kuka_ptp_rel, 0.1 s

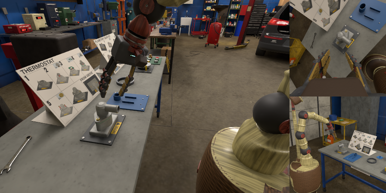R joints -22 -14 20 112 -1 36 53, 512 192 1080, 41 15 -90, -44 -83 -34, 58. Torso joints 121. Camera 172 529 1325, 46 -73 -50, -85 -53 0

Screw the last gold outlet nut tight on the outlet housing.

PTP_REL {A1 -0.08, A2 -0.12, A3 -0.01, A4 0.10, A5 -0.06, A6 0.01, A7 0.12}
GRIP(61.0)
